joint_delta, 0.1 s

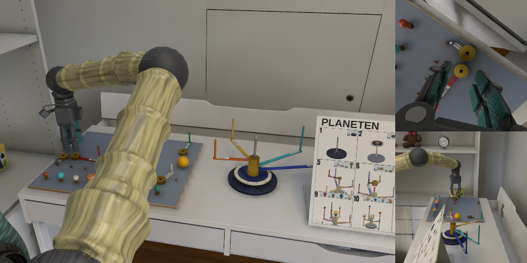R joints 110 8 65 77 -65 -75 -38, 819 131 73, 0 -1 -100, 99 17 0, 47. Torso joints 476. Camera -195 -419 669, 88 10 -46, 11 -99 0

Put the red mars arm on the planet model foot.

R498500498502497506502500
